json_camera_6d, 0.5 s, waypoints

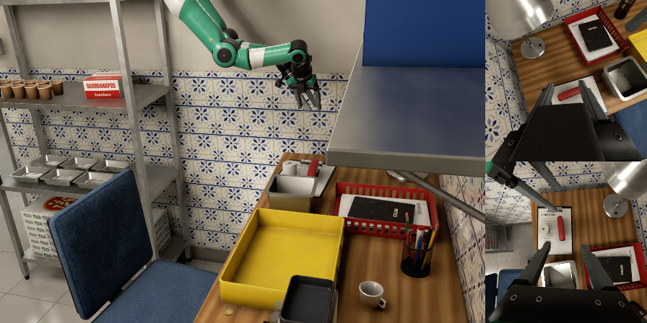R 245 -204 1642, 26 64 72, 88 15 -46, 62. L 275 -220 1782, 54 84 1, -57 36 -74, 50. Base. Camera 854, -5 -91 -41
{"right": {"position": [0.245, -0.204, 1.642], "rotation": [0.402, -0.755, 0.518, 0.877, 0.155, -0.455], "gripper": 0.062}, "left": {"position": [0.275, -0.220, 1.782], "rotation": [0.626, -0.394, -0.673, -0.565, 0.365, -0.740], "gripper": 0.050}, "base": [0.000, 0.000, 0.000]}

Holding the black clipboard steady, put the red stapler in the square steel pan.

{"right": {"position": [0.245, -0.205, 1.642], "rotation": [0.402, -0.756, 0.517, 0.877, 0.154, -0.456], "gripper": 0.062}, "left": {"position": [0.275, -0.221, 1.782], "rotation": [0.626, -0.394, -0.673, -0.565, 0.366, -0.740], "gripper": 0.050}, "base": [0.004, 0.025, 0.200]}
